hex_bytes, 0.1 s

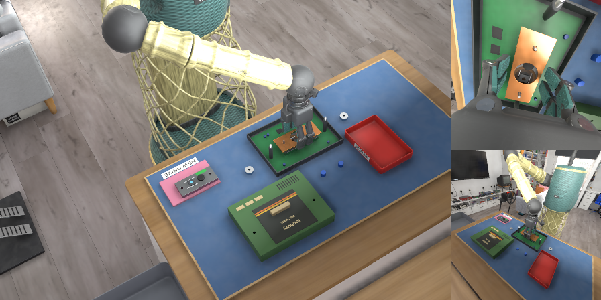R 93 1366 1110, -1 100 0, 48 1 -87, 68. Camera 1429, -7 79 61, 100 9 0

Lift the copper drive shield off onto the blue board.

809807804800800800955
